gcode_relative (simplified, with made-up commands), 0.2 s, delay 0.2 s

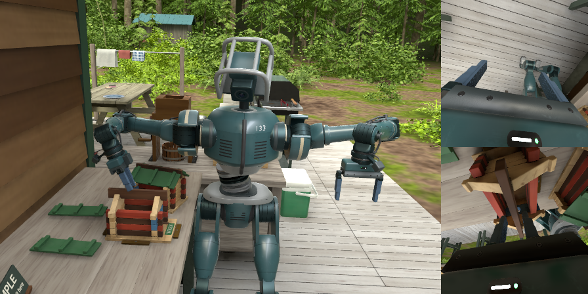R 213 -405 182, 1 40 -92, -100 1 0, 32. L 362 357 238, 0 0 -100, 0 -100 0, 110. Base. Camera 1485 -73 722, -96 -1 -29, -2 100 4

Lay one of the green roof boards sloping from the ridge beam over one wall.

T1 G91 G1 X17.7 Y-22.4 Z3.3 A-2.5 B-0.3 C9.5 S31.6
